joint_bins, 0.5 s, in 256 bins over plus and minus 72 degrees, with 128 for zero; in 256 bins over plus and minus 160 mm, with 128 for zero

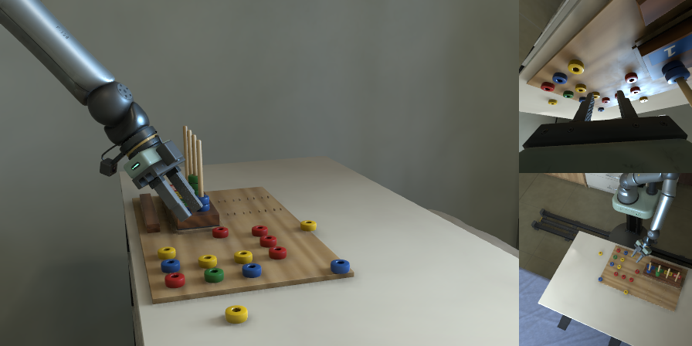R joints -80 49 -47 118 -10 17 89, 484 228 80, 51 -32 -80, 54 84 1, 42. Torso joints 517. Base. Camera 352 -701 371, 26 93 -24, 96 -27 -2

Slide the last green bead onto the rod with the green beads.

147 135 127 127 142 139 137 98 128 128 128 128
